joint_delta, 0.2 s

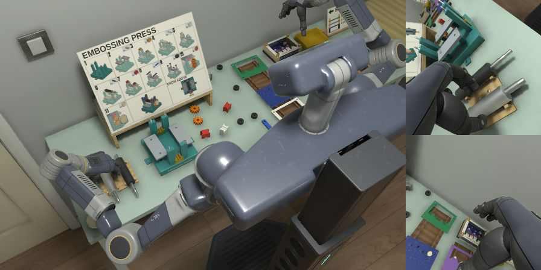R joints 68 92 -48 95 79 -98 22, 479 -349 334, 0 0 -100, 100 0 0, 96, tips 15 -12 123, 21 106 124, 4 106 125, -13 107 122, -28 104 102. L joints 80 63 -65 70 94 -102 -105, 415 439 62, 17 0 -98, 0 100 0, 41, tips 15 -19 124, 23 -75 125, 6 -75 126, -9 -40 66, -21 -39 60. Torso joints 528. Base. Camera -264 469 1124, 50 -30 -81, -52 -86 0

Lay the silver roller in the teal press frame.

L501495498499496503496501t500500500m500500500r500500499l500500499 B500500500
